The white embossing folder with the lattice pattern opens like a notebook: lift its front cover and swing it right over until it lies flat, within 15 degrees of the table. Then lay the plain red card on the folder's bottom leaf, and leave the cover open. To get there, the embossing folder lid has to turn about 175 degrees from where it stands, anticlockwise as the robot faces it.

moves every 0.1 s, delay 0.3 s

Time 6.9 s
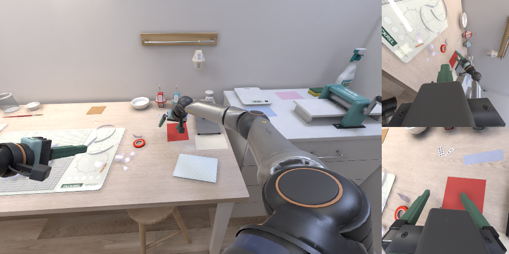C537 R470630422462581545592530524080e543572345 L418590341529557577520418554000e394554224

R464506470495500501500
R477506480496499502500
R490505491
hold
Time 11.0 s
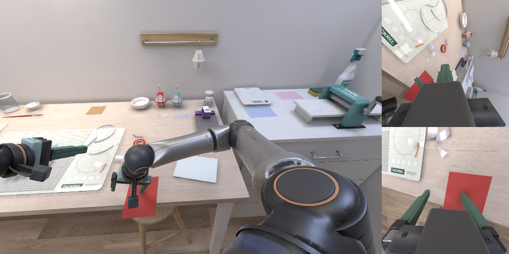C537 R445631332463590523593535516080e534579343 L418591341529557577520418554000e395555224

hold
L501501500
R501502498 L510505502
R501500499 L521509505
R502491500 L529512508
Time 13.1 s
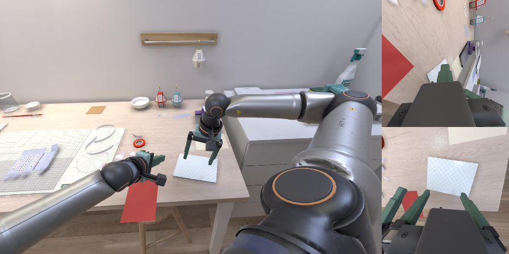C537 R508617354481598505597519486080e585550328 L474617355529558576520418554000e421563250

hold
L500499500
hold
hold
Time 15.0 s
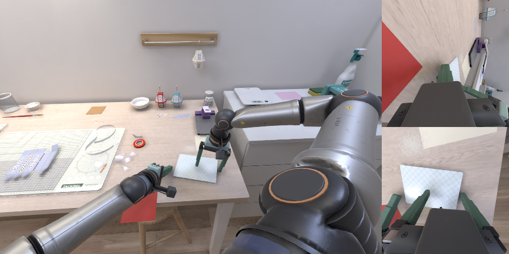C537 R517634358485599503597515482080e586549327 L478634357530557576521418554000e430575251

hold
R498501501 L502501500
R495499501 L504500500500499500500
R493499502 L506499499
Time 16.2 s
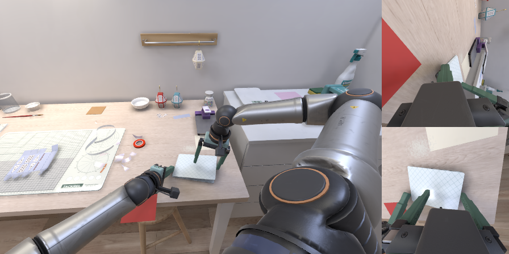C537 R515628359479598504596521482080e587548326 L480633357529557577520418553000e430575252

R496493501
R498499500
hold
R499498500
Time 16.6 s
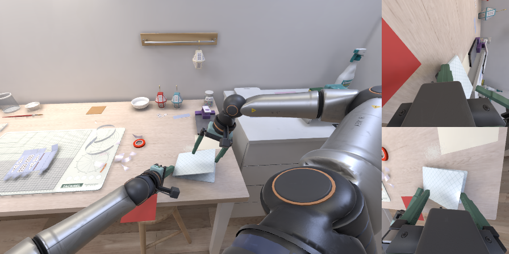C537 R513618359469595506593531482080e591544321 L480633357529557577520418553000e430575252

R494489502500500503500
R487478503500500505500
R481474504
R476475504 L500501499
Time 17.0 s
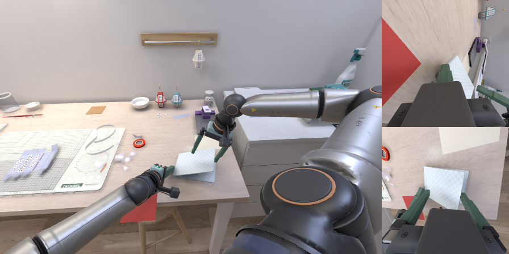C537 R512617359469595506593532482080e591544321 L480633357529557577520418553000e430575252

R472475505 L496492500
R469475506 L490480500
R466477507 L482469495
R462479508 L477464490
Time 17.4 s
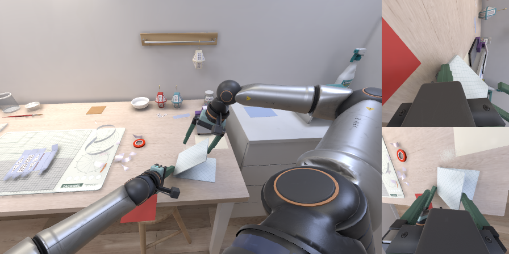C537 R503606360465593506592536482080e588546324 L480632356529557577520418553000e430575252

R459484508e461516525 L477460494e476466493
R458489508501500501500e459513522 L480461500e486464497
R459495508e459512518 L480472504e491474497
R460502507e459510515 L477485505
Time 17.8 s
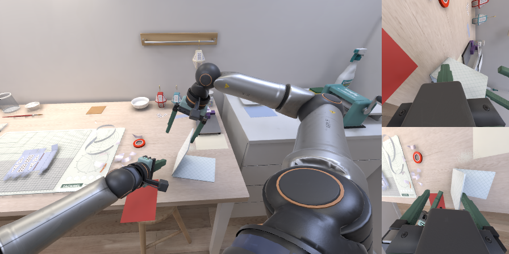C537 R487596364465593506592536482080e576555335 L472618354529557577520418553000e421567249

R461506507 L476497505
R467506505 L476507505
R484493497501503501500 L475519505
R501482486502506502460 L474528505
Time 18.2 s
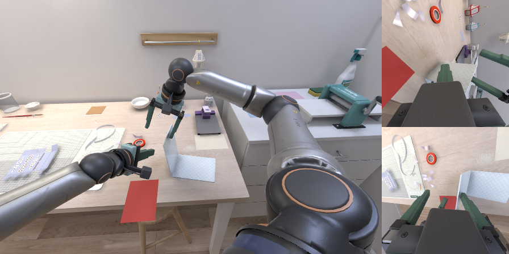C537 R469595367465593507592536483080e558560344 L463608356529557577520418553000e416555247

R504491467505514505460 L476535505
R499509450508521507460 L479538505
R497518443508523508500 L485534504
R497519441508524508500 L491528503
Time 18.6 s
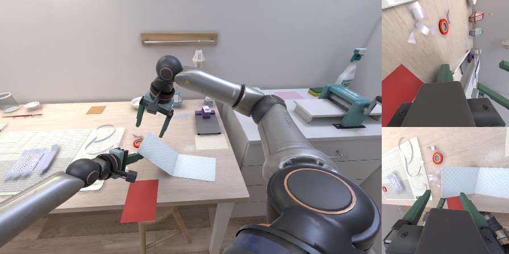C537 R463591363463592512589538477071e551561346 L451617358529557577520418553000e415563246

R497520442508526508500 L498516502500500501500
R497519449507526509500e441524501 L501505500
R497517462506522509500e443516497 L500500490
R498513475505518507500e451505496 L497499479e474485487
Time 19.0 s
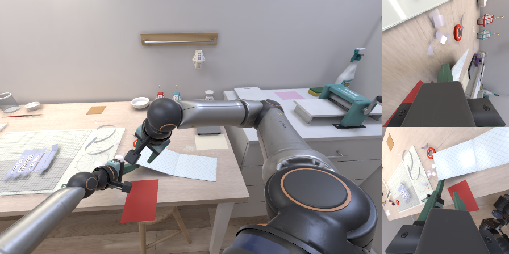C537 R462599339462584538572553455036e550564345 L446631359530557577520418553000e420577245

R497513478504516505500e451490496 L494499473e470480485
R497514479504516504500e444466494 L493494473500500500540e473478484
R498517481506518505500e434451486 L490484475500500500540e474476482
R500520483507520505500e431456473 L486476479499500499540e477476483
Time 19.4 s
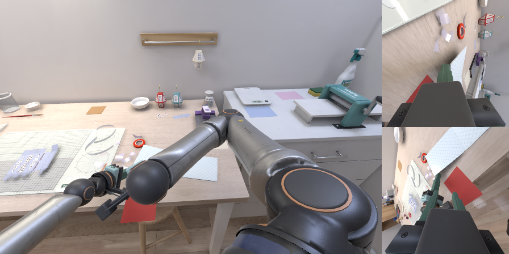C537 R461606323468575558549566442036e526571345 L445631353529557577521418553000e415575242

R501525480507523505500 L477468486499500499540
R500530476507525507500 L467461492500500500540
R499536475506520506500e444498447 L462457495500501500540
R500541478503512503500e459501451 L461455496500501500540
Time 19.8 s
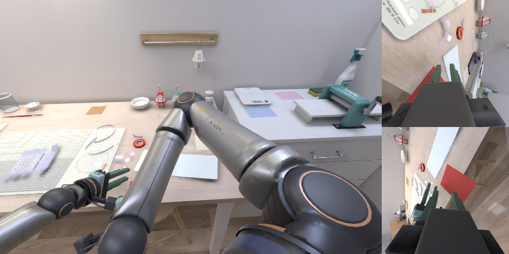C537 R459613316479565573526576440036e498555338 L440623344529557577520418554027e404565235

R501540486501505502500e474504464 L463458496
R501535494e486509477 L467464497
R500522498499500500500e494506490 L478476499
R500509499e499503498 L492491500
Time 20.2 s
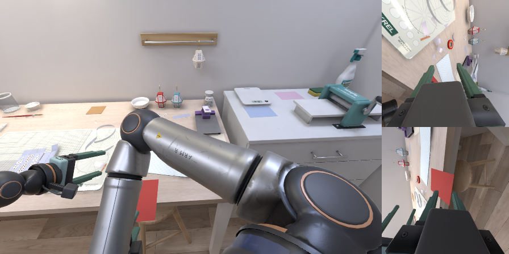C537 R459629307494557582505582443036e475554316 L423604341529557577521418553063e396560226

Re500499500
hold
hold
L500500500
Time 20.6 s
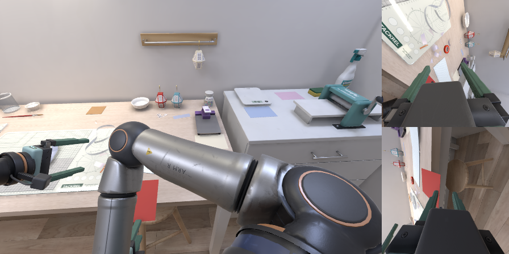C537 R459637306494557582504582443036e471557310 L416596340530557577521418553080e394558223

hold
R501499500
hold
hold
R498500511500501500500
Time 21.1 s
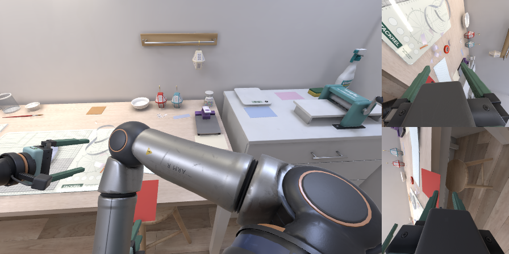C537 R459637306493557582504582443036e471557310 L416596340529557577521418553080e394557223

R495499521
R495499525
R496498523500500500485
R497496512
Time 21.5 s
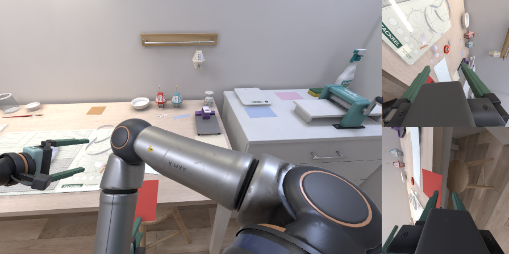C537 R458637309494557582504582443036e471556311 L416596340529557577521418553080e394557223

R499492503500500500481
R500487499
R500481500500500500481
R500479503
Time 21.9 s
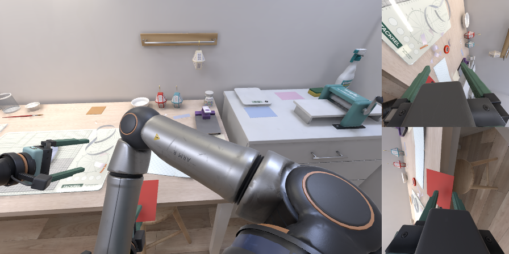C537 R457635317494557582504582443036e475552316 L416596340529557577521418553080e394557223

R500479505500500500496
R499479507
R499480509
R499481511
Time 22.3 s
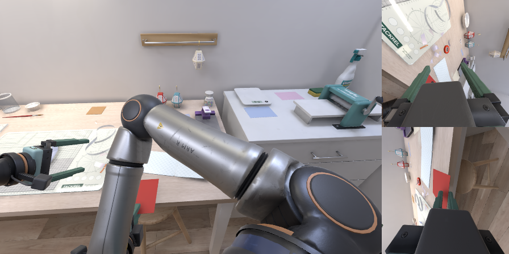C537 R457627317494558582504582443009e476547318 L416596340529557577521418553080e394557223

R499483511501500500491
R499490507
R499495501
R499488495
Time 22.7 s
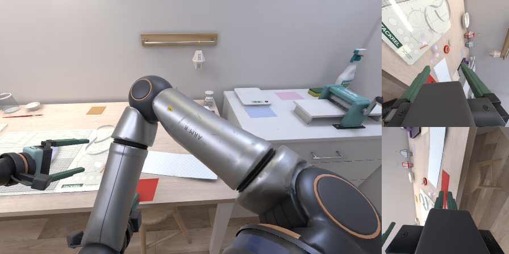C537 R457618321494558582504582443005e480539321 L416596340529557577521418553080e394557223

R500478493499499500500
R505478506495493499500
R511484522491487497500
R515487531488483497500e572471537
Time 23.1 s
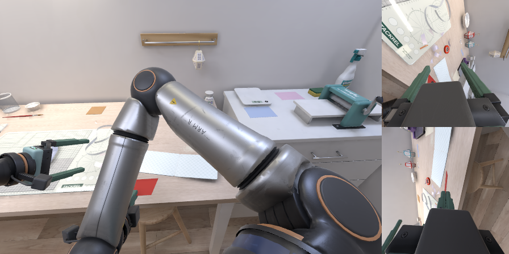C537 R456613321494557582504582443000e482535322 L416597340529557577521418553080e394557223

R517486533487480497500e589471531
R520486533488479497500e601481524
R522487532491479497500
R523490529494479498500
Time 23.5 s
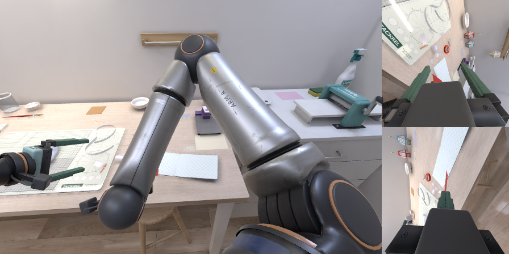C537 R462605330481569570520572434000e502524333 L416596340529557577521418553080e394557223

R522494523497481499500e590534500
R521497519499483499500e576551494
R521497519500484499500e570564487
R522499518501484500500
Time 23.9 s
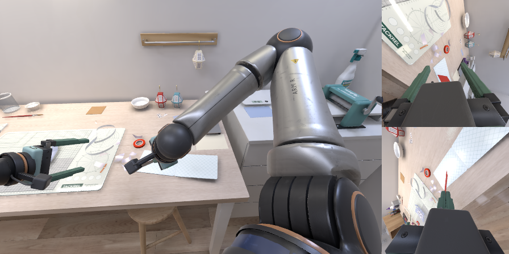C537 R472601343465578551543562435000e547523340 L416596340529557577521418553080e394557223

R523501516502485501500
R523503514502486502500e538564464
R526504513503485503500e532550457
R532508513504482505500e533541447
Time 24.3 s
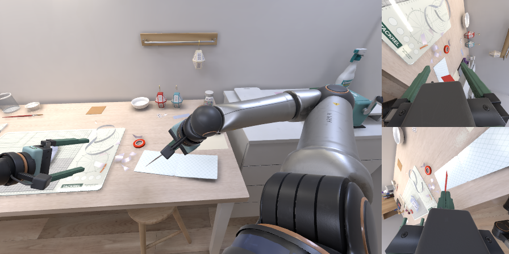C537 R481601350453579540558562447000e577549334 L416596340529557577521418553080e394557223

R536510513505481508500e531528442
R538512513506481509500e524513449
R539513512506482510500e515513457
R536513510506483510500e505520467
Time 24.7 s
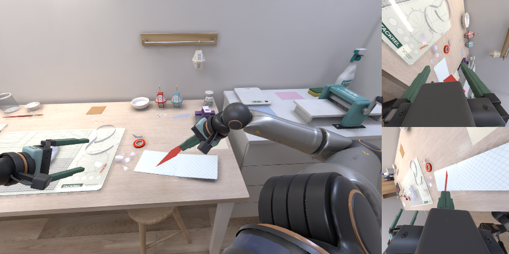C537 R493604355439574529565568465000e593573315 L416596340529557577521418553080e394557223

R531513507505485510500
R522512503503489508500
R510507501
hold
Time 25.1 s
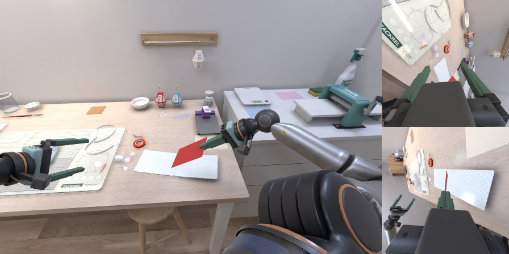C537 R509609360422561516559580487000e600581295 L416596340529557577521418553080e394557223

R499500499500499500500
R500500499
hold
R500502500
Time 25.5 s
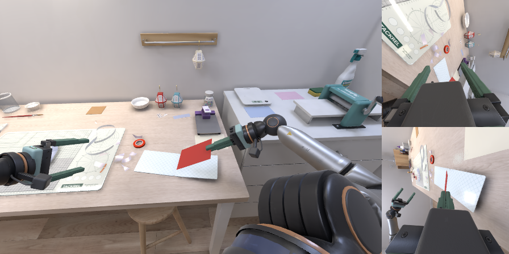C537 R513612360418556511555583492000e599585292 L416596340529557577521418553080e394557223

R500508500
R501513500
R501514501500499500500
R501511501499499500518
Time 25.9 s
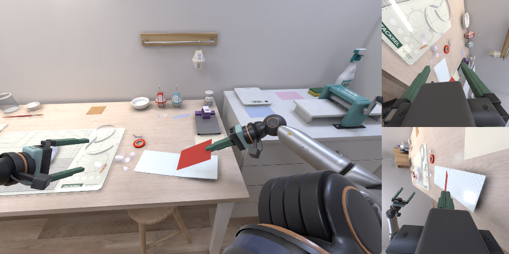C537 R513612360418556511555583493000e599585292 L416596340529557577521418553080e394557223

R500506500
hold
hold
hold
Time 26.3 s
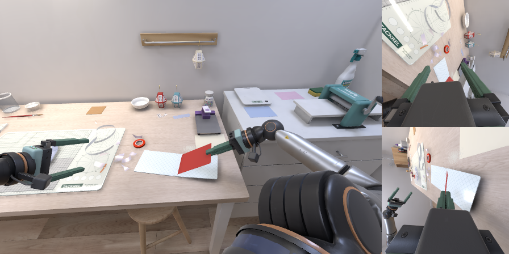C537 R514618360417556509555583492005e599586292 L416596340529557577521418553080e394557223

hold
R501501500
R504505500
R507511500
R509516499e498508493
R509519499e497509493
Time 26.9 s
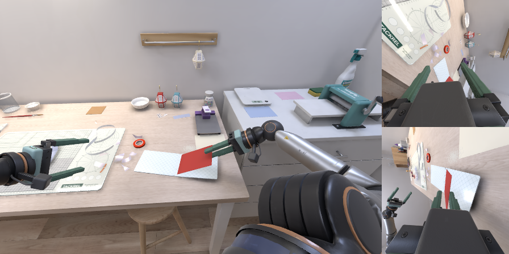C537 R514618360417556509555583493018e599586292 L416596340529557577521418553080e394557223

R508521499e497507494 L500500500
R508518499e498505495
R509510499e500503495
R512502499
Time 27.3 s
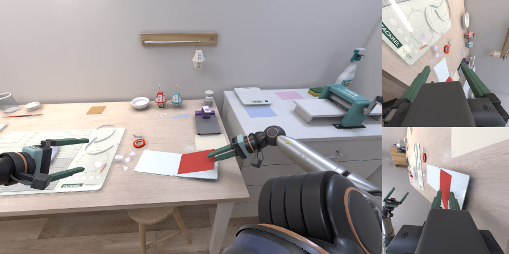C537 R517625360417555509555583492018e598589289 L416596340529557577521418553080e394557223

R516499498
R517494497500500497500
R514479496499500493500
R507465493499500489540e512475502
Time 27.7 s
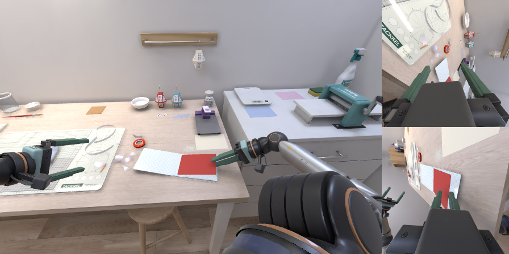C537 R521629359417555509555583493018e598590287 L416596340529557577521418553080e394557223

R501455488499500487540e512471503
R498453485499500488540e509474504
R498455484498499490540e506478507
R498466488498499493540e503485509
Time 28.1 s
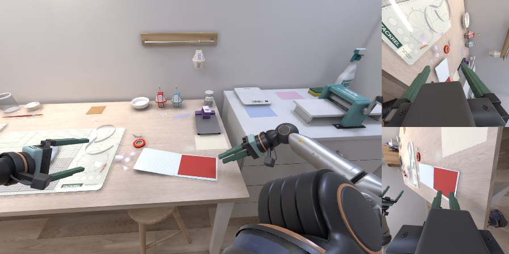C537 R527621357423563509563577492020e601583286 L416596340529557577521418553080e394557223

R499483494499500496533
hold
hold
hold
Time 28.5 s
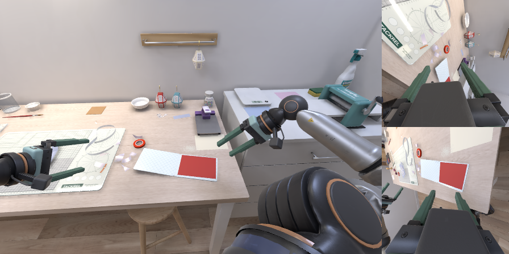C537 R527601351435575508575566490060e605573289 L416596340529557577521418553080e394557223

hold
hold
hold
hold
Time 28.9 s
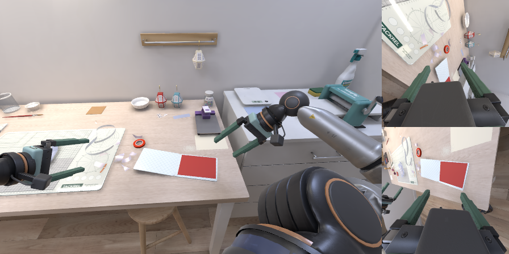C537 R527601351435576508575565490080e605573289 L416596340529557577521418553080e394557223

hold
hold
hold
hold
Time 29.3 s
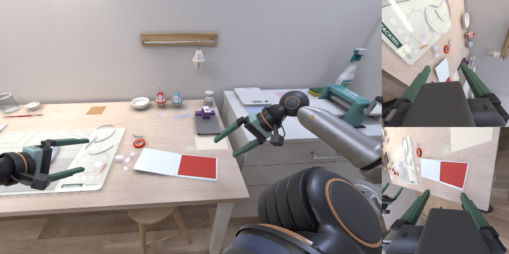C537 R527601351435576508575565490080e605573289 L416596340529557577521418553080e394557223

hold
hold
hold
hold
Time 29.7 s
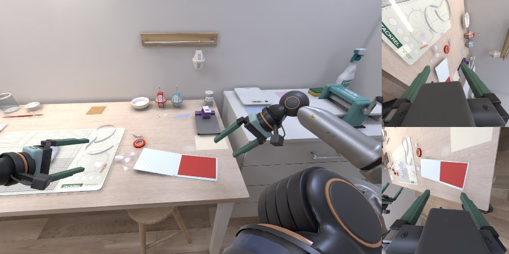C537 R527601351435576508575566490080e605573289 L416596340529557577521418553080e394557223

done
